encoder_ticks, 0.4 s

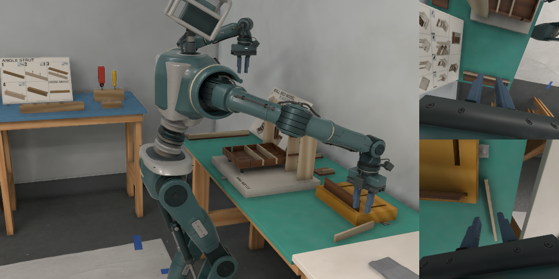R joints 83 71 -104 74 -86 70 -14, 449 -522 94, 0 0 -100, 28 -96 -1, 33. L joints 115 66 -88 105 -73 111 -49, 400 330 390, 0 0 -100, -100 2 0, 24. Torso joints 409. Base. Camera -489 -1543 744, 35 88 -32, 93 -35 3
2992,2857,869,2890,1067,2846,1892,33,3352,2796,1051,3240,1218,3313,1496,24,409,0,0,2048

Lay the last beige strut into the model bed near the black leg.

2961,2839,866,2859,1076,2814,1924,33,3352,2796,1051,3240,1218,3312,1496,24,409,0,0,2048
